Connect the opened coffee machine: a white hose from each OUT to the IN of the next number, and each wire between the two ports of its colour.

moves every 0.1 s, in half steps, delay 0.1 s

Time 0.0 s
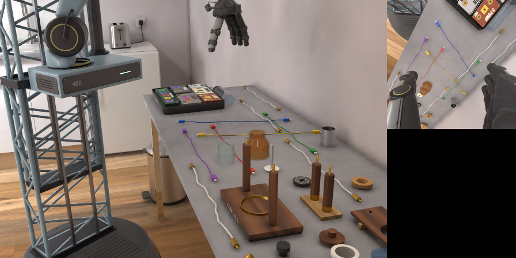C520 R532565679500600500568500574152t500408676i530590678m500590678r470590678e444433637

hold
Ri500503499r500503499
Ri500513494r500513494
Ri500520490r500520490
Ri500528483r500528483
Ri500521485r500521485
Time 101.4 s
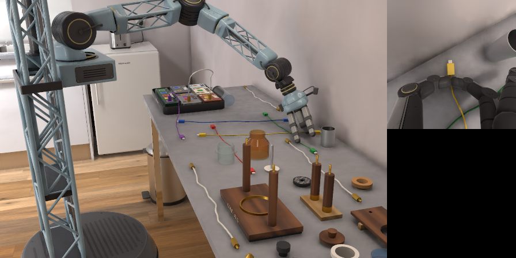C520 R611650645544586474462491408000t500488659i530625657m500507662r470625657e496532717

Rt500506496i500497503m500490494r500496503
Rt500508494i500492506m500486491r500492507
R500500500i500491507m500486491
R500496500i500492506r500492506
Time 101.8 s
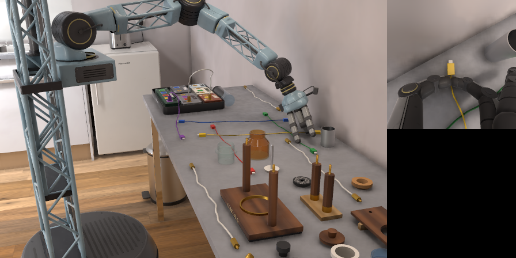C520 R611650645544586474462491408000t500488659i530621660m500507662r470622659e496532717

R500490500i500492506r500491507
R502482501i500492505r500492506
R502472501i500492505r500492506
R501462498t500506496i500492505m500490494r500492505
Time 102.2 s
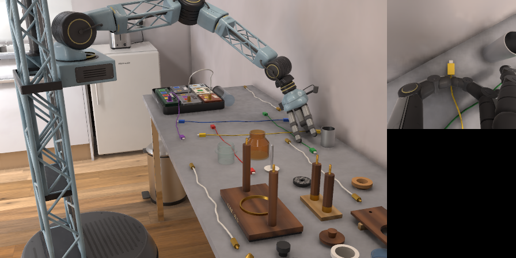C520 R611648645543586473462490408000t500488659i530611668m500507662r470614666e496531718

R499454497t500505497i500492505m500492495r500493504
R498458499i500492504
R500466500r500495503
R500482500r500495503e497500507
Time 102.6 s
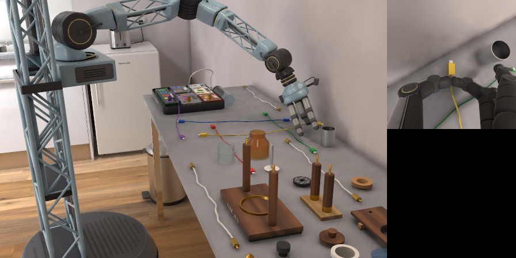C520 R611640645544586474462491408000t500488659i530601674m500507662r470605671e494525718

Ri500499501e497504505
Rr500498501
hold
hold
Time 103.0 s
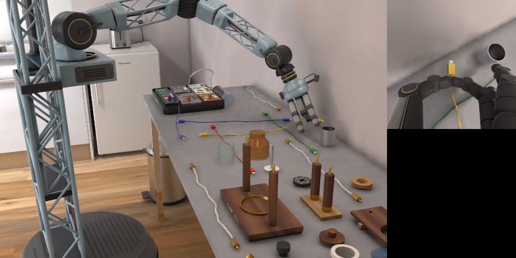C520 R611638645544586473462491408000t500488659i530598675m500507662r470601674e494524719

R488490503501496503500r500499500
R474476508501492503500
R457458511502486505500m500491495r500499500
R444450515504482506500r500498501
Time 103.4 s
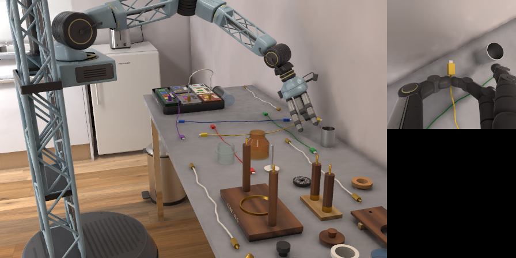C520 R609636645543587475465491407000t500488659i530598675m500507662r470599674e493520719

R432438516503478508500r500498501e469398496
R423430518504474511500t500506496i500499500m500490494r500497501e460392496
R416426522503470512500m500489493e454392494
R415424521503470512500t500507496i500498500m500488493r500498501e449394491
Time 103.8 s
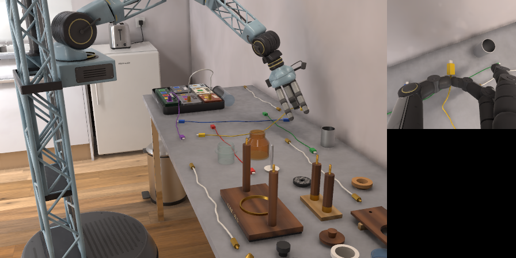C520 R595624649542589483480491402000t500488659i530597675m500507662r470597675e486499718

R415424521503470512500t500508495i500498501m500487492e444400491
R415424521501470512500t500509495m500486491e442406492
R416424522500470513500e437412492
R415424524500470513500e435418493
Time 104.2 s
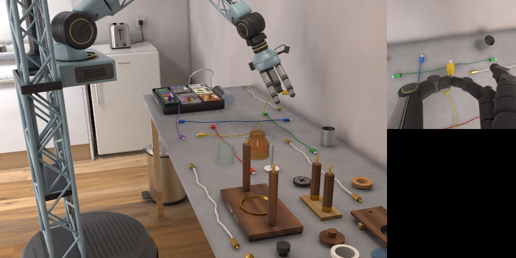C520 R578608655539592493502492400000t500488659i530595676m500507662r470595676e475478716

R416424522500470513500e430422493
R415424521498470513500e428426492
R416424522498472513500e424430492
R415428524498472514500e423436494
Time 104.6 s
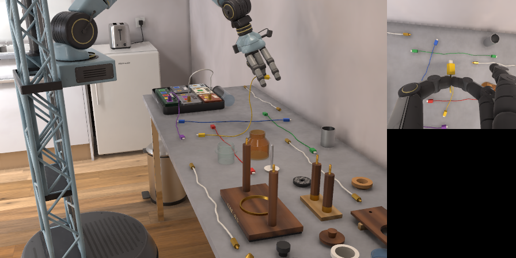C520 R560593660532595501524492403000t500489659i530595676m500507662r470595676e460461715

R414436528495470515500e422446501
R413448534492468516500
R413468543487468518500
R413488547480470519500
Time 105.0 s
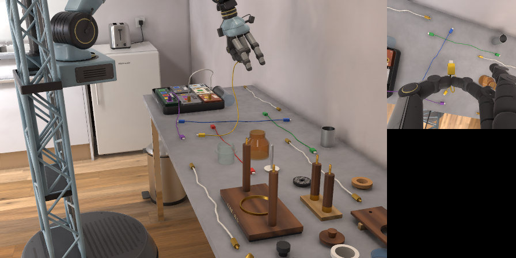C520 R542580666524597504545492411000t500489659i530595676m500507662r470595676e444448714

R412504553475470519500e432506563
R411512557473470518500e431512567
R411516557472470518500e427500545
R411518557470470517500e427486518
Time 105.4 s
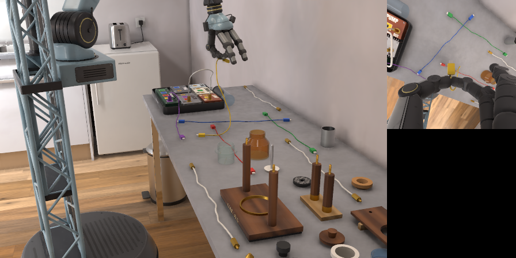C520 R524580676512599493564487424000t500489659i530595676m500507662r470595676e429447723

R408516558469472514500e426482507
R407516560470472512500e424484506
R406516562469472510500e424490510
R404518561467472509500e428494512
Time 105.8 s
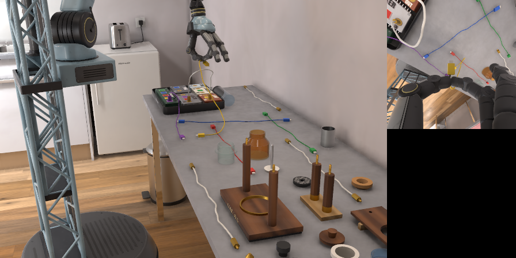C520 R505583688506596474580480443000t500489659i530595676m500507662r470595676e413443726

R404518563466472506500e429498515
R404520563467472504500e431502516
R401520564469472501500e433504515
R401522564469472501500e439508517
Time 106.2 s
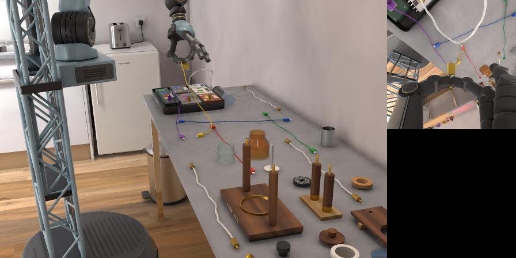C520 R485586700510588454590472466000t500489659i530595676m500507662r470595676e397442728

R409528570474470503500e440520529
R421536577480468506500e442532539
R436544587488464512500
R450550591492462516500t500508495m500487492r500499500
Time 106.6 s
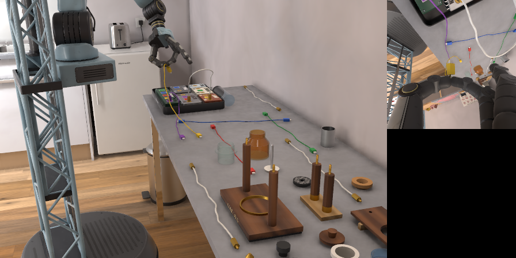C520 R467592714521579442595469492000t500489659i530595676m500507662r470595676e384446734

R461554592496462518500t500507496m500488493
R462556593496462518500t500508495m500487492
R462554593495462520500m500485491
R467552588494462517500
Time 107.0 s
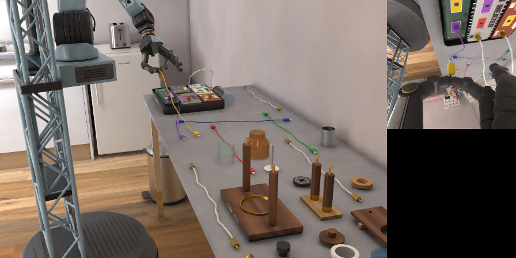C520 R458603733528578444596480520000t500489659i530595676m500507662r470594676e379453742

R482552575492466512500
R499552562494470504500
R525552541494474495500
R542548522494478488500
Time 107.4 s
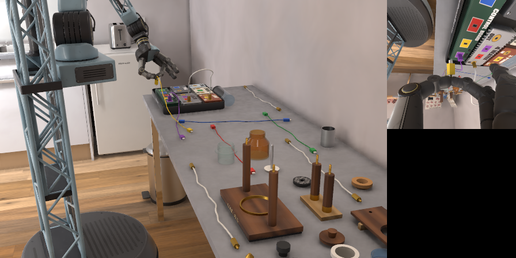C520 R454614749535577447589490544000t500489659i530595676m500507662r470594676e377463751

R547538509496484485500
R542528500500490487500
R530516497500494491500
R519508498501498494500
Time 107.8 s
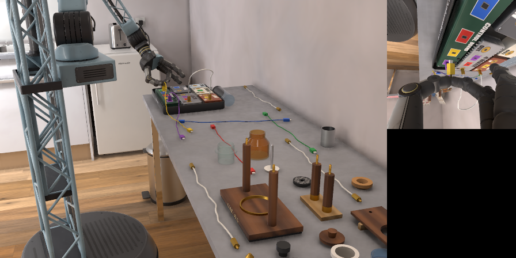C520 R462622753548572449582485555000t500489659i530595676m500507662r470594676e372475759

R509504500t500507495m500487492
Rt500505497i500499500m500491495
Ri500500499m500492495r500501500
R501498498i500502499r500502499
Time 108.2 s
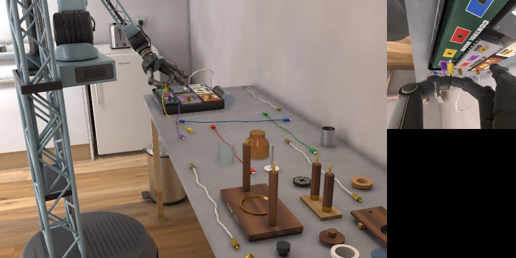C520 R465623753550570450581482556000t500488659i530594677m500507662r470594676e371478761

Rr500503499
Ri500503499
hold
hold
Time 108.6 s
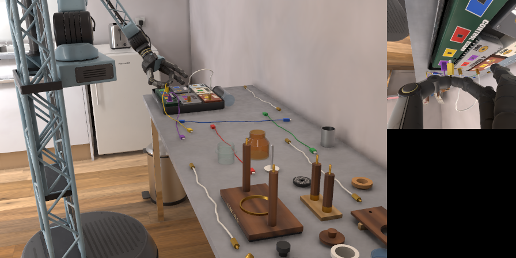C520 R465623752550570450581482556000t500488659i530597675m500507662r470597675e371478761

R499514502
R498528504
R501528503
R504518497
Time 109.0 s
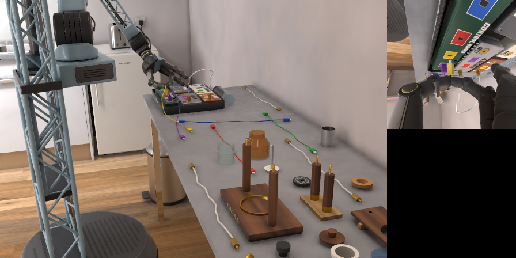C520 R465626753550570450581482556000t500488659i530597675m500507662r470597675e371480762

R506510492502498501500
R507508490
R504506495
R501504498
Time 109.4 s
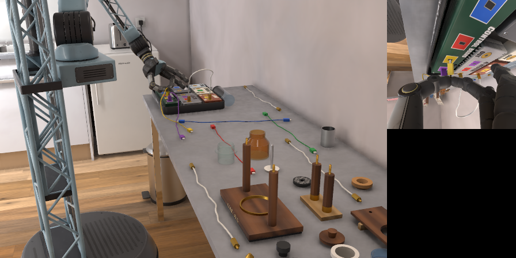C520 R466629752550571450581482556000t500488659i530597675m500507662r470597675e372482764

hold
R500502500
R500502500503500504500
R500500500508498506500
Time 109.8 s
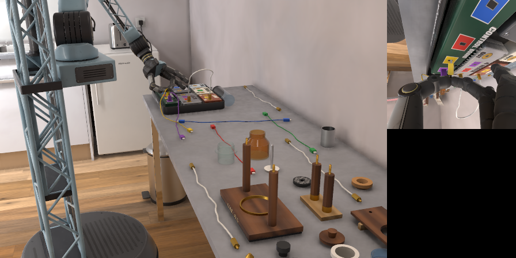C520 R466629752550571451581482556000t500488659i530597675m500507662r470597675e372483764

R500498500516496512500
R501498498523496517500
R503500499526496519500m500491495
R503500499526494519500t500506496i500499500m500490494r500499500
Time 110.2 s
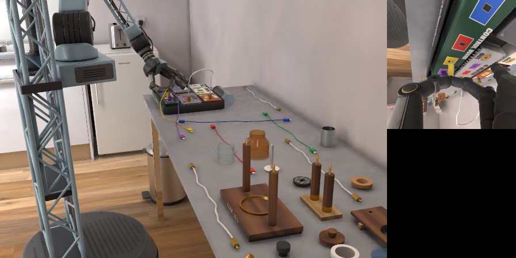C520 R466629752546579459581483556000t500488659i530597675m500507662r470597675e378475760

R502500501526494519500i500498501m500489493r500498501
R503500499526496519500t500507496m500488493
R504500500526496519500t500508495m500487492
R503502499526494519500m500486491r500499500
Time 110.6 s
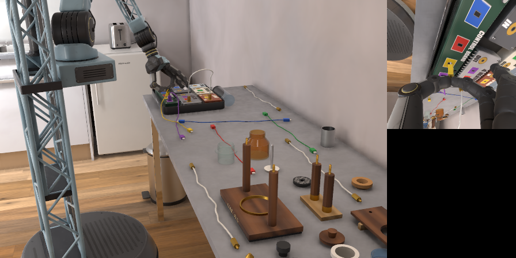C520 R466629752536590476581483556000t500489659i530596676m500507661r470596676e393463751

R503502499524496518500i500499500
R503504499521496517500
R503504499519496516500
R500504500518496513500
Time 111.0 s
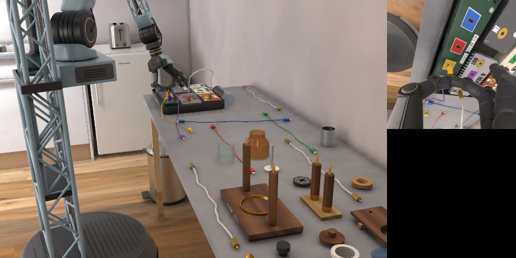C520 R466629753525596493581483556000t500489659i530594676m500507661r470595676e410455740

R503504499518498513500
R500504500516498512500
R503504499515496514500
R501506498514496513500
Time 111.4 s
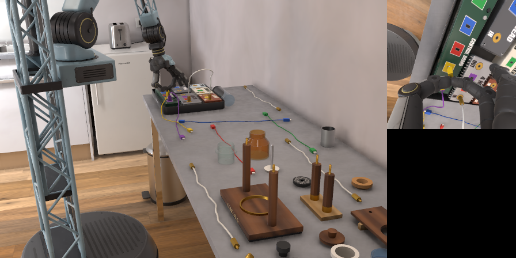C520 R466629753517598505581483556000t500489658i530594676m500507661r470595676e426451730

R503506499515498511500
R500506500515498511500
R500506500515498511500
R501508498515496511500
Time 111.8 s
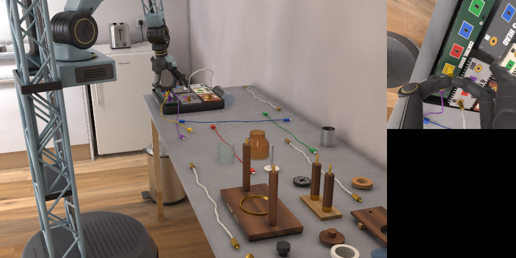C520 R466629753510598515581483556000t500489658i530594676m500507661r470595676e441450718

R501506498515496511500
R500494500511498510500
R500478500506498505500
R499474502500490500500
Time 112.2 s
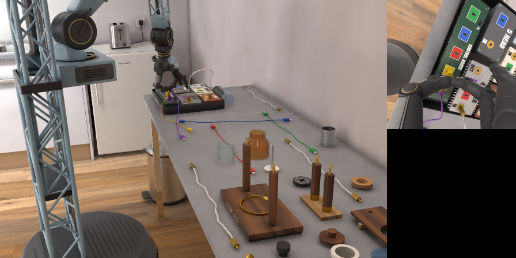C520 R466629753503597524581483556000t500489659i530594676m500507661r470595676e454451706

R499482502495480496500t500506496m500489493r500499501
R500492504494468490500t500505497m500492495
R500498504494456484500i500501500m500491495r500501500
R497498505494448480500
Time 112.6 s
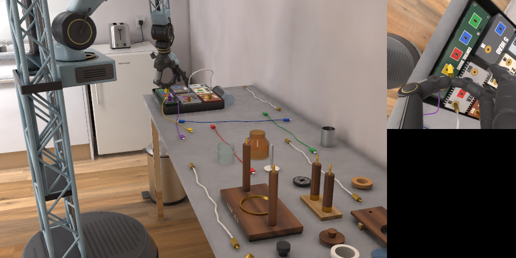C520 R466625754503597523572482567000t500488659i530594676m500507661r470595676e452448703

R497498505495446478500t500506497m500490495
R497496505497446479500t500507496m500489493
R498496504500448478500m500488493r500499500
R500498500501456480500t500508495i500499500m500487492e438496550
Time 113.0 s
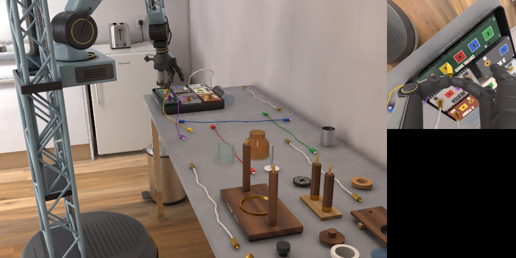C520 R465625755508597522539476589000t500488659i530595676m500507662r470595676e443447711

R499498502501468485500t500509495m500486491
R501498503500480491500
R502500501501488494500t500507495m500487492
Rt500505497m500491495
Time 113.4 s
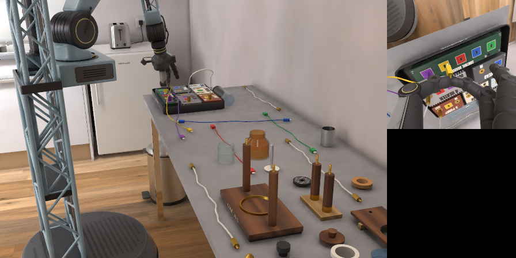C520 R465624756513596526513473595000t500489659i530594676m500507662r470594676e434446718

Ri500501500m500492495r500501500
Ri500502499r500502499
R501498498500500500500i500502499r500502499
Rr500502499
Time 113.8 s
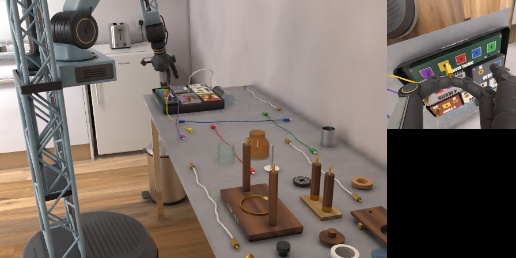C520 R465624756513596526510472596000t500489659i530595676m500507662r470595676e432446720

Ri500502500
Ri500501500
hold
R498502499499500497500
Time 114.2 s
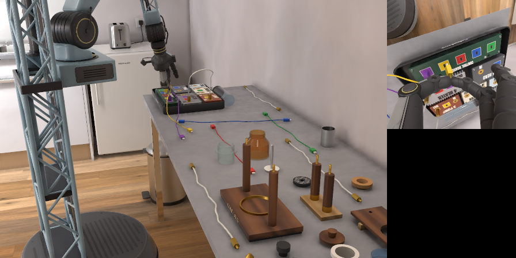C520 R465624756513596526510472596000t500489659i530598675m500507662r470597675e432446720

R498502499497502492500
R495500502497504488500
R496498503496504485500m500491495e428508550
R499498502494504484500t500506496i500499500m500489494r500499500
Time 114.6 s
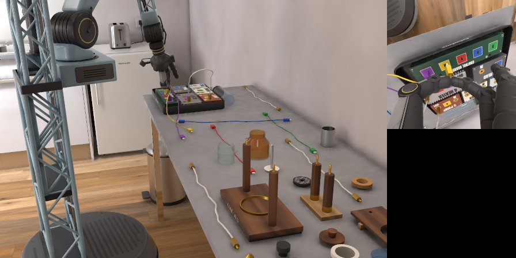C520 R465625756518595525510473596000t500489659i530597675m500507662r470597675e425447725

R500500500494504484500t500505497i500498501m500491495r500498501
R497500501494504484500e416520551
R496500500495504482500t500506496m500490494e415522548
R497500501495504482500t500507496m500489493
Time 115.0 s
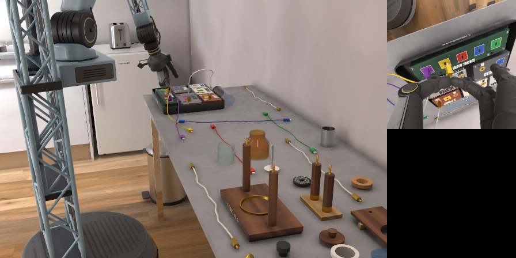C520 R465625756528594521510475596000t500488659i530596676m500507662r470595676e411449735

R497502501493504481500m500487492e411530548
R496502503493504481500t500508495m500486491
R497500501494504484500i500499500
R497498501497502488500
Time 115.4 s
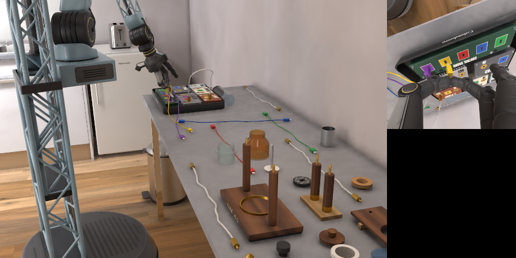C520 R465625756540590516510478597000t500489659i530595676m500507662r470595676e394455743

R500500500497502492500r500499500
Rm500487492
Rt500505497i500499500m500491495
Ri500501500m500492495r500501500
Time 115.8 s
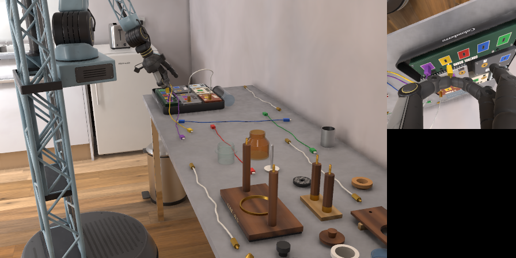C520 R465625756545588514510479597000t500489659i530594676m500507662r470594676e385458747

Ri500502499r500502499
Ri500503499r500503499
R495506497501500498500
R488514492501500494500i500502499
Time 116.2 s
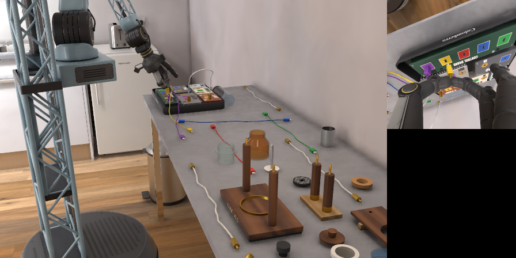C520 R465625756545588514510479597000t500488659i530596676m500507662r470596676e384459747

R491516491499502493500
R498512495
R506510496
R510510498
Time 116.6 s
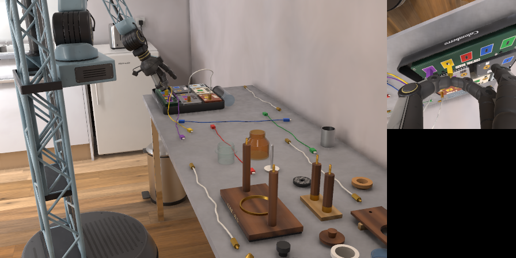C520 R464627755549586513510479597000t500488659i530597675m500507662r470597675e379463751

R506508501
hold
R500502500
hold
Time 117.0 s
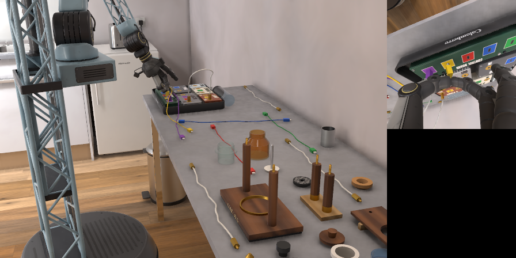C520 R465629755549586513510479597000t500489659i530597675m500507662r470597675e380465753

R500504500499498502500
R500502500497498505500m500491495
R500502500494498513500t500506496i500499501m500490494r500499501
R500502500491498518500i500498501m500488493r500498501
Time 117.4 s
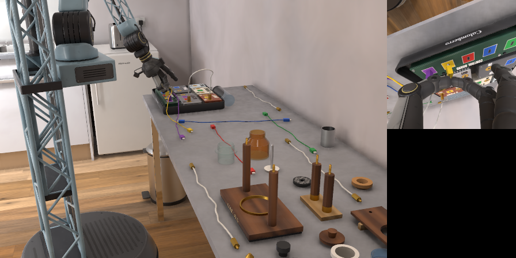C520 R465629755547587513510480597000t500489659i530597675m500507661r470597675e382464752

R500502500492498516500t500507496m500487493
Rt500508495i500498501m500486492
Rm500485491r500499500
hold
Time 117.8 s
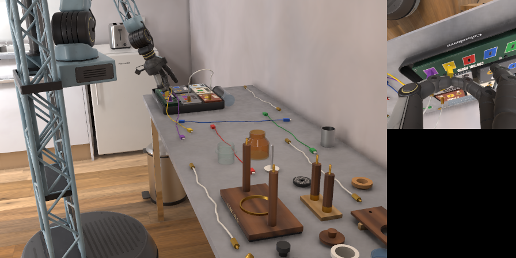C520 R464629755539592509511485598000t500489659i530596676m500507661r470595676e393458747

hold
hold
hold
hold
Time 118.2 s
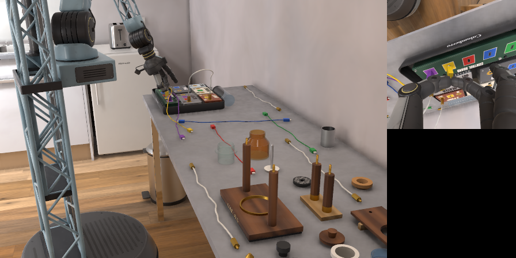C520 R464629755539592509510485598000t500489658i530595676m500507661r470595676e393458747

hold
hold
Ri500499500m500486492
Rt500507496m500488493
R501504498t500506497m500490495
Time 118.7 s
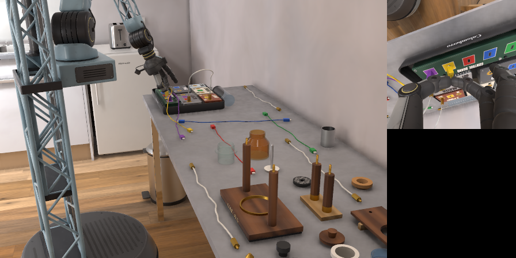C520 R464629755539592509510486598000t500489659i530594676m500507661r470595676e393458747

R501506498t500505497m500491495
R501506498t500504498i500502500m500492496r500501500
R501504498500492500500i500504499r500503499
R501504498498480499500i500505498m500493496r500505498
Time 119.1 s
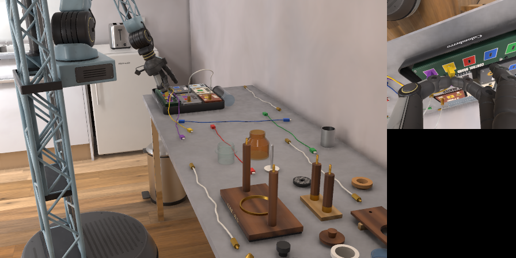C520 R464630755539592510510486598000t500489659i530596676m500507661r470596676e394459748

R501506498498472499500i500506497r500506497
R500506500500470500500i500506496r500507496
R501504498500470500500t500503498i500506496r500506496
R502506496500470500500i500506497m500494497r500505497
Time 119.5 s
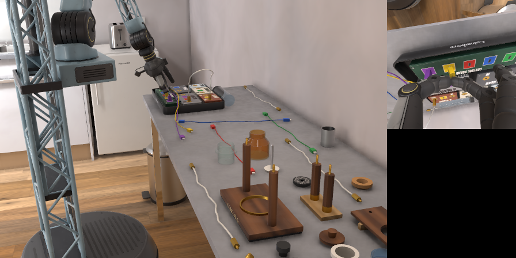C520 R464630755536592516492486599000t500489659i530602673m500507661r470602672e397459747

R501506498500470500500i500505497r500504498
R501506498500470500500i500503498r500504498
R503506499500470500500i500502499
R501506498500472500500i500502499r500502499
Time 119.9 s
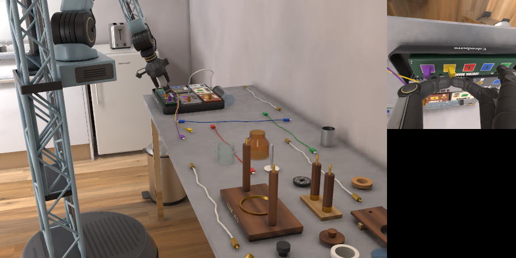C520 R464631755532592523471486595000t500488658i530607670m500507661r470608669e401459746

R501506498499480502500
R501506498499490502500i500501499
hold
Rr500501499
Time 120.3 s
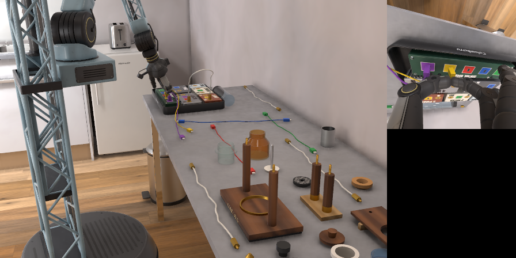C520 R464631755529592527460486591000t500488658i530609669m500507661r470610669e406458745

hold
hold
hold
R500508500
